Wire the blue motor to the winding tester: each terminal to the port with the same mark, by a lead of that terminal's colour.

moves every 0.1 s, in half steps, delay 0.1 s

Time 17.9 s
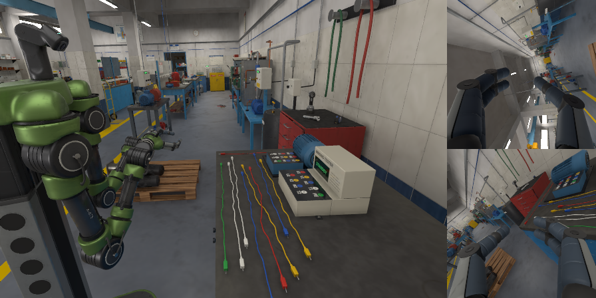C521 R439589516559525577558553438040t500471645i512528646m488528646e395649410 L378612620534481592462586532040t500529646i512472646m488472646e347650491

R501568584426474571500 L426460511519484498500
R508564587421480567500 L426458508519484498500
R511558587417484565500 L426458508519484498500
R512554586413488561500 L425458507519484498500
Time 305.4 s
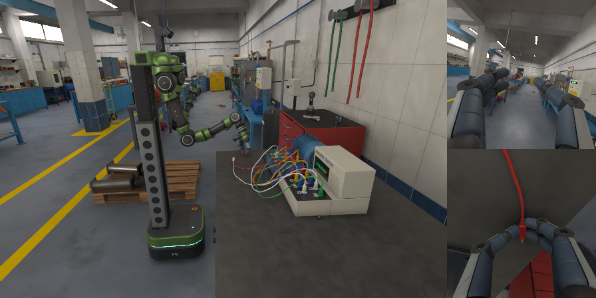C521 R533646615509599510446497584006t500490644i512513646m488514646e437619620 L427553849476458588597489521040t500529646i512472647m488472646e403623725

Ri500485494
hold
hold
R498486497494496489500
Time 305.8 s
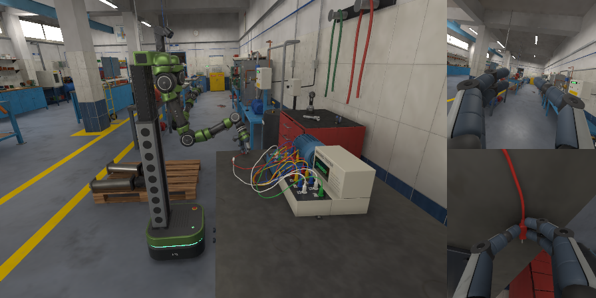C521 R533646615509599510446497584006t500491644i512513646m488514646e437619620 L427553849476458588597489521040t500529646i512472647m488472646e403623725

R498468497487490480500
R498440497472482463500t500515493i500487495m500487495
R499420496458474451500t500511495i500489496m500490496
R506410491445468446500
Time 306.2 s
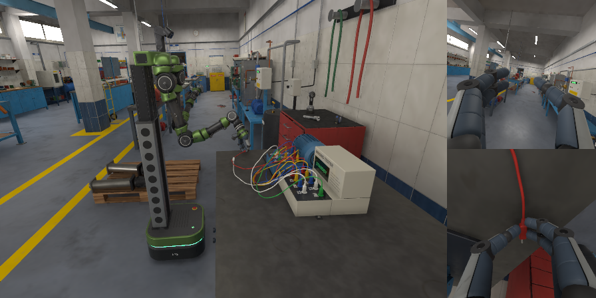C521 R533639614525597500440515579006t500491644i512513646m488514646e430621621 L427553849476458588597489521040t500529646i512472647m488472646e403623725

R514408485438464447500t500513495m500489496
R524412475430464453500t500515493i500487495m500488495
R530418467426466458500t500517491i500485494m500486494
R537424460420468463500m500485494
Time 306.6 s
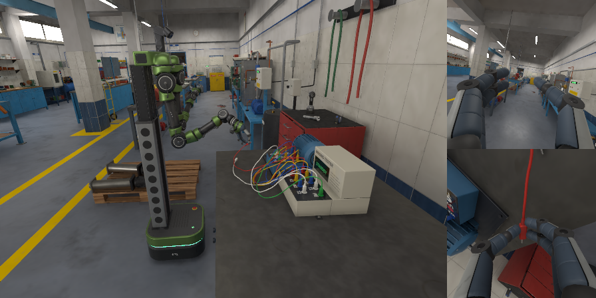C521 R537625610551582475437556553006t500491644i512513646m488514646e419623620 L427553849476458588597489521040t500529646i512472647m488472646e403623725

R542430453417470470500t500517491
R546438448414472475500
R549444446411474482500
R551454444410476487500
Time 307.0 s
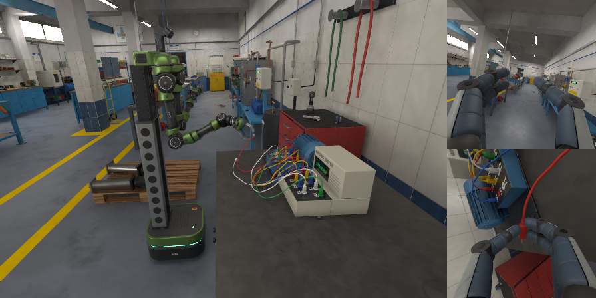C521 R545614602568555452442581511006t500491644i512513646m488514646e415623620 L427553849476458588597489521040t500529646i512472647m488472646e403623725

R554464442409478496500
R558472441408478501500
R562480439410478507500
R565490436411476515500
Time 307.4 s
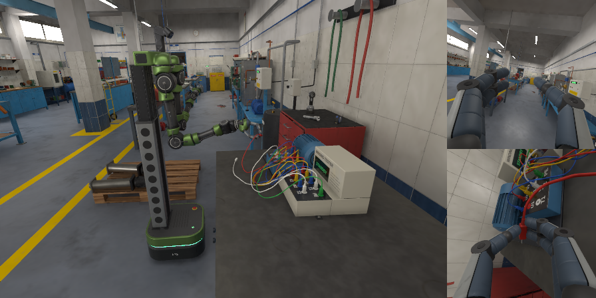C521 R555608592575527440444575464006t500491644i512513646m488514646e418623619 L427553849476458588597489521040t500529646i512472647m488472646e403623725

R565502433413476521500
R568512431414476529500
R571522429418476534500
R575534426421474542500
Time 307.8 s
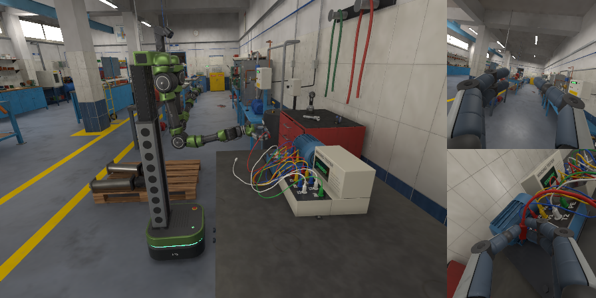C521 R566608582581508441443541428006t500491644i512513646m488514646e427622616 L427553849476458588597489521040t500529646i512472647m488472646e403623725

R576542425428474544500
R569548433442476543500
R561548444457480540500
R544540462473486530500
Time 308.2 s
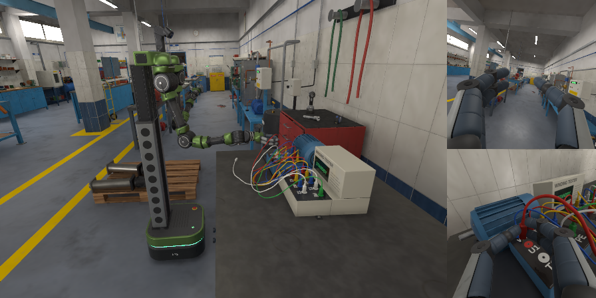C521 R577614572586507449448503414006t500491644i512513646m488514646e436619612 L427553849476458588597489521040t500529646i512472647m488472646e403623725

R529528476484490522500
R516516488
Rt500512495i500489496m500489496
Rt500511495m500490496
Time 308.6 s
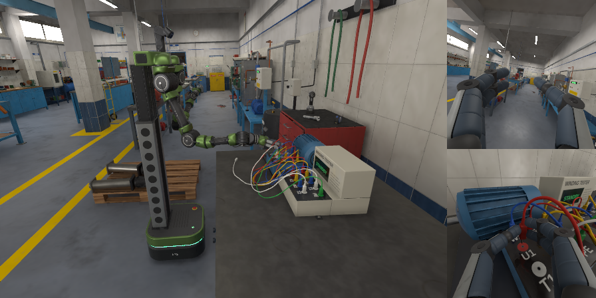C521 R582619568587513453454489412006t500491644i512513646m488514646e444616608 L427553848476458588597489521040t500529646i512472647m488472646e403623725

hold
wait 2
R497504500498500501500t500515493i500487495m500487495
R496508498t500515492i500486494
R496514498
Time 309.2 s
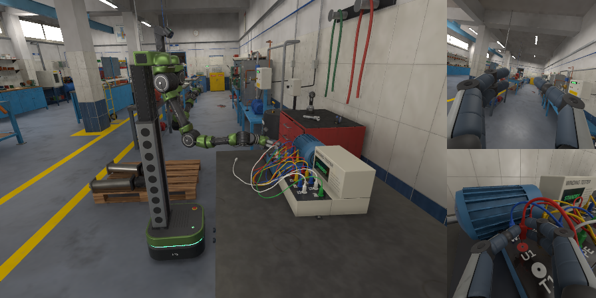C521 R582620568587513453454489412006t500491644i512513646m488514646e444616607 L427553848476458588597489521040t500529646i512472647m488472646e403623725

R497518500t500515492
R497520500
R497518500
hold
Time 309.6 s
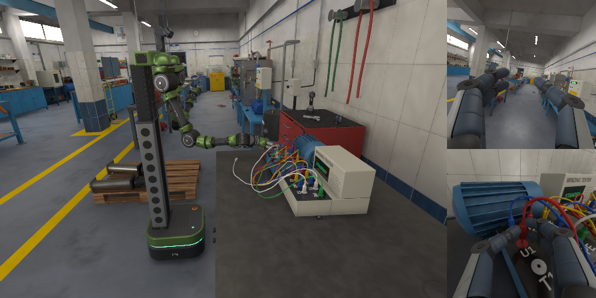C521 R582623568587513453454488412006t500491643i512513646m488514646e444616608 L427553848476458588597489521040t500529646i512472647m488472646e403623725

R497506500
Rt500516492i500485494m500485494
Rt500519490i500483493m500483493
Rt500521488i500481491m500481491
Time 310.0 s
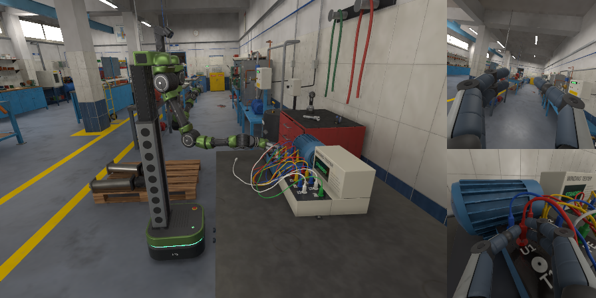C521 R582623568587513453454488412006t500491643i512513646m488514646e444616607 L427553849476458588597489521040t500529646i512472647m488472646e403623725

Rt500522487i500480491
R497504500t500523487i500479491m500480491
R498514501500500503500t500523486i500479490m500479490
R498524501
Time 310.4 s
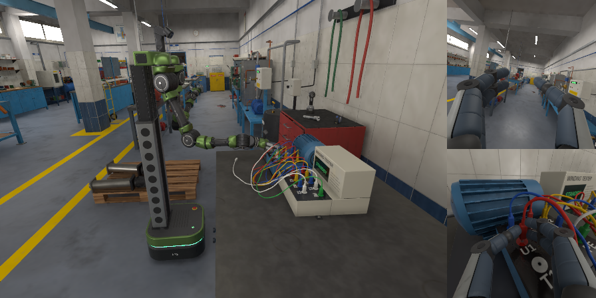C521 R582624568587513452454488412005t500492643i512513646m488514646e444616607 L427553849476458588597489521040t500529646i512472647m488472646e403623725

R500528500501500504500i500478490
R500532500502500506500
R500532500
R499528498
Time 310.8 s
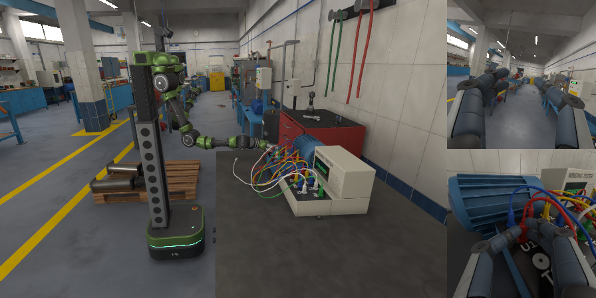C521 R582626568587513452454487412005t500492643i512514646m488514646e444616607 L427553849476458588597489521040t500529646i512472647m488472646e403623725

R499530498
R499526498
R499516498503498500500
R497506500502498499500
R497500500
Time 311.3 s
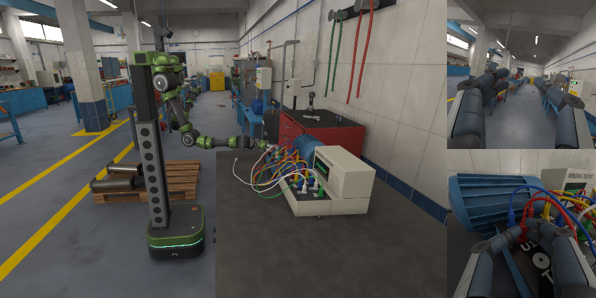C521 R582626568587513452454487412005t500492643i512513646m488514646e444616607 L427553849476459588597489521040t500529646i512472647m488472646e403623725

R497496500
hold
hold
hold
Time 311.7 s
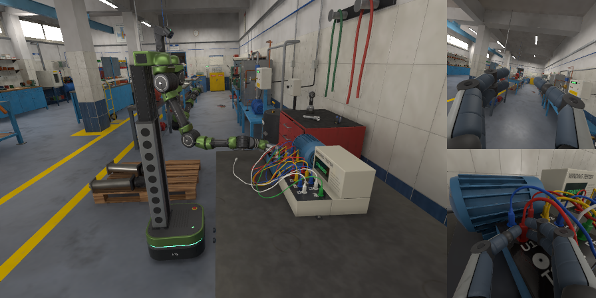C521 R582626568587513453454487412005t500492643i512513646m488514646e444617608 L427553849476458588597489521040t500529646i512472647m488472646e403623725

Rt500518491i500482493m500483493
Rt500515493i500485494m500485494
hold
Rm500485494
Rt500508496i500492496m500492496
Rt500492500i500505499m500504499
Rt500481502i500513500m500512500
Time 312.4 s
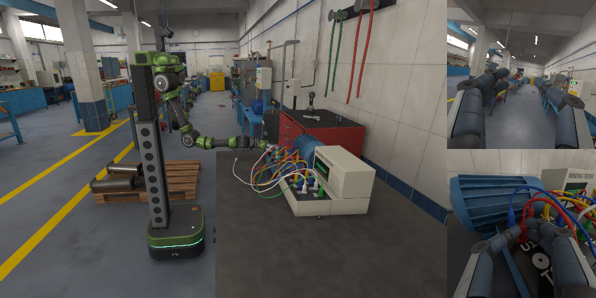C521 R582626568587513453454487412008t500490643i512514646m488515646e444617608 L427553848476458588597489521040t500529646i512472647m488472646e403623725

Rt500480502i500515501m500514501
hold
Rt500495501i500505501m500505501
Rm500501500
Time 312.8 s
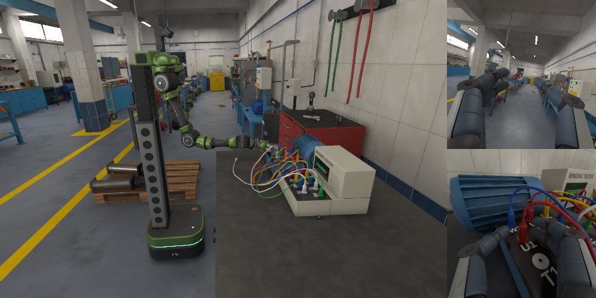C521 R582626568587513453454487412041t500471646i512528647m488528647e444616608 L427553849476458588597489521040t500529646i512472647m488472646e403623725

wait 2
R496498501
R479492508
R457484520503498500500
R425468534515498504500
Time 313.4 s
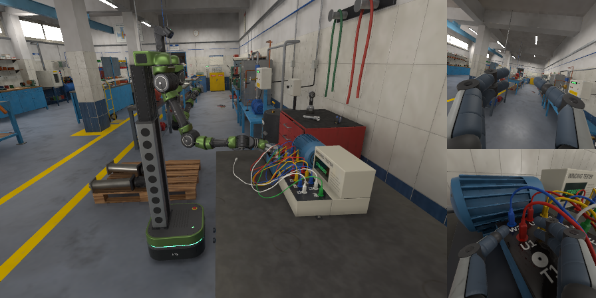C521 R581625569587513453454487412041t500471646i512528647m488528647e443617608 L427553848476458588597489521040t500529646i512472647m488472646e403623725

R400456543532498509500
R385460547548502517500
R382474543558506527500
R387488540562510533500
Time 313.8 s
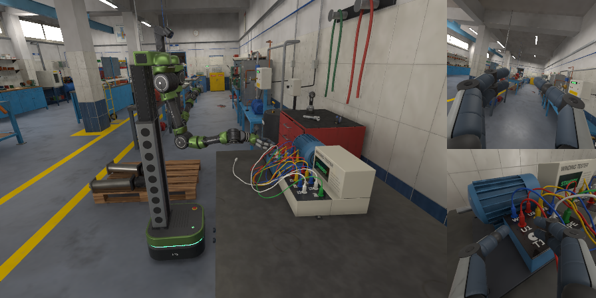C521 R563620576586529458455503411041t500471646i512528647m488528647e428621613 L427553849476458588597489521040t500529646i512472647m488472646e403623725

R391492535564516535500
R393494531563522538500
R393494528564528539500
R394498525564534542500
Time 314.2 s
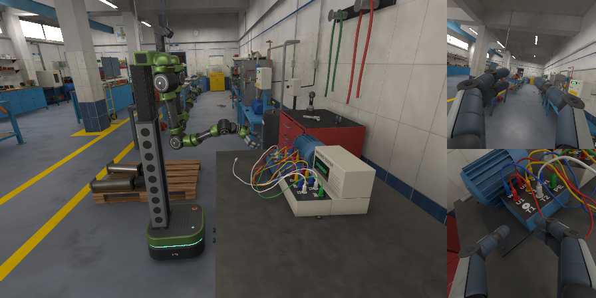C521 R546619582573559465444522420041t500471646i512528647m488528647e421623615 L427553849476458588597489521040t500529646i512472647m488472646e403623725

R394504522562540543500
R397514520561546544500
R403522518561550544500
R414532515559554546500
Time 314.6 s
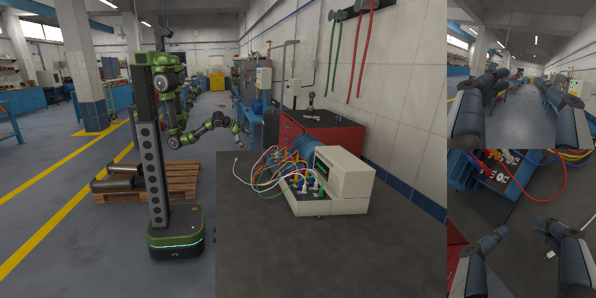C521 R531621585552581474425529441041t500471646i512528647m488528647e419623616 L427553849476458588597489521040t500529646i512472647m488472646e403623725

R423540511558556547500
R436552508553558548500
R446562505550558547500
R464566505544552545500
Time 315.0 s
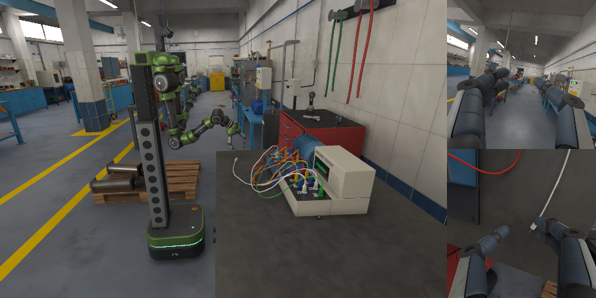C521 R518630587520598493404518480041t500471646i512528647m488528647e421623615 L427553849476458588597489521040t500529646i512472647m488472646e403623725

R477562502534544539500
R487548500523530530500
R494534499514520522500
R496518498
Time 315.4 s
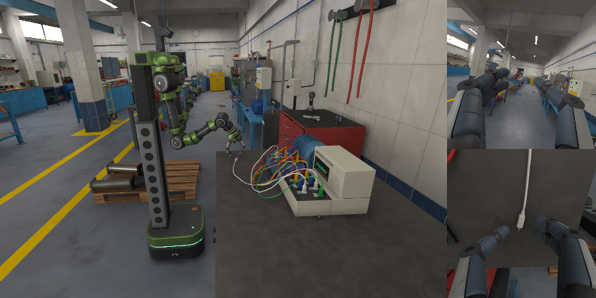C521 R515638588502600506400502500041t500471646i512528647m488528647e424622614 L427553849476458588597489521040t500529646i512472647m488472646e403623725

hold
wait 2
R500500500
hold
hold
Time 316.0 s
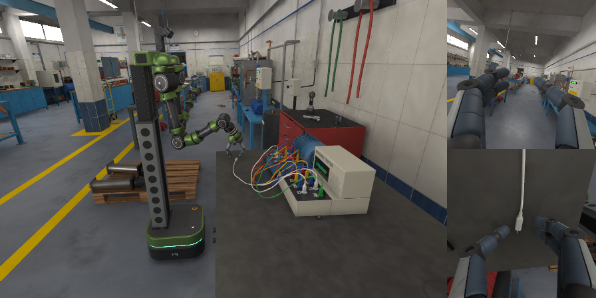C521 R515640588499600508400498503041t500471646i512528647m488528647e426622613 L427553849476458588597489521040t500529646i512472647m488472646e403623725

hold
hold
R499512498502502499500t500506500i500494500m500495500
R500526497502506499500
R500536497t500506500i500494500m500495500
